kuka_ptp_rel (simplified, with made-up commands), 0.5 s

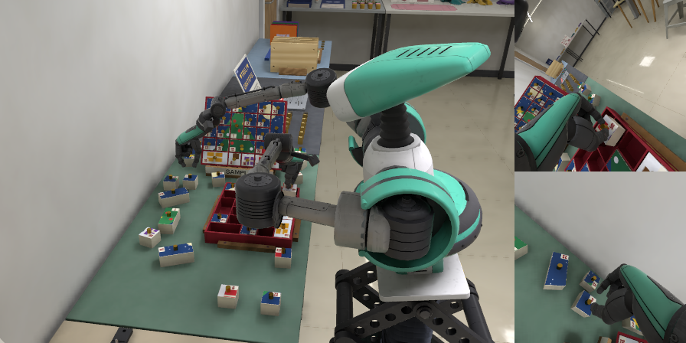R joints 118 58 -123 71 102 -40 5, 657 -408 87, 0 1 -100, 100 9 0, 9, tips 15 30 124, 15 64 125, 6 43 74, -10 40 66, -22 39 59. L joints 98 -10 -93 86 91 -45 -19, 311 -308 96, 12 -13 -98, 35 93 -8, 1, tips 16 -35 124, 16 -58 125, 6 -44 68, -10 -41 60, -22 -40 55. Torso joints 199. Base. Camera 214 1015 826, 13 -88 -46, -99 -15 0

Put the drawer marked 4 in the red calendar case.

R: PTP_REL {A1 -1.14, A2 -0.08, A3 0.02, A4 0.04, A5 -0.39, A6 1.12, A7 0.32}
R: GRIP(9.4)
L: PTP_REL {A1 -1.37, A2 0.77, A3 -0.45, A4 0.83, A5 -0.03, A6 0.69, A7 -2.16}
L: GRIP(0.0)
